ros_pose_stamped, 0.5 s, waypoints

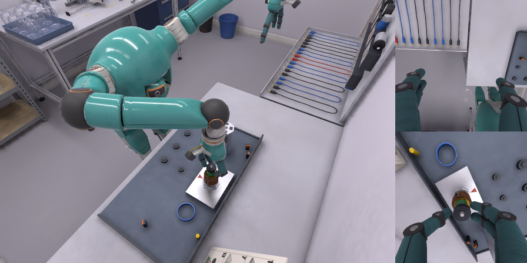R 569 -238 128, 1 0 -100, -92 40 0, 35, tips 0 -27 145, 12 25 147, -12 26 147. L 485 348 301, 0 0 -100, 0 -100 0, 126, tips 0 75 145, 12 -74 147, -12 -74 147. Base. Camera 748 -564 728, -38 54 -76, 83 55 -2
right_pose: {position: {x: 0.5692, y: -0.2384, z: 0.1278}, orientation: {x: -0.549, y: 0.836, z: 0.000, w: 0.003}}
right_gripper: {position: 0.0350}
right_thumb: {thumb_x: 0.0000, thumb_y: -0.0268, thumb_z: 0.1455}
right_index: {index_x: 0.0115, index_y: 0.0250, index_z: 0.1468}
right_middle: {middle_x: -0.0115, middle_y: 0.0257, middle_z: 0.1466}
left_pose: {position: {x: 0.4850, y: 0.3484, z: 0.3009}, orientation: {x: 1.000, y: 0.001, z: 0.000, w: 0.000}}
left_gripper: {position: 0.1261}
left_thumb: {thumb_x: 0.0000, thumb_y: 0.0751, thumb_z: 0.1455}
left_index: {index_x: 0.0115, index_y: -0.0741, index_z: 0.1465}
left_middle: {middle_x: -0.0115, middle_y: -0.0741, middle_z: 0.1465}
base: {forward: 0.0000, left: 0.0000, turn_left: 0.000}

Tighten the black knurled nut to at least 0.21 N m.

right_pose: {position: {x: 0.5696, y: -0.2391, z: 0.1278}, orientation: {x: -0.565, y: 0.825, z: 0.000, w: 0.004}}
right_gripper: {position: 0.0199}
right_thumb: {thumb_x: 0.0000, thumb_y: -0.0158, thumb_z: 0.1455}
right_index: {index_x: 0.0115, index_y: 0.0200, index_z: 0.1468}
right_middle: {middle_x: -0.0115, middle_y: 0.0147, middle_z: 0.1466}
base: {forward: -0.0001, left: -0.0001, turn_left: 0.000}
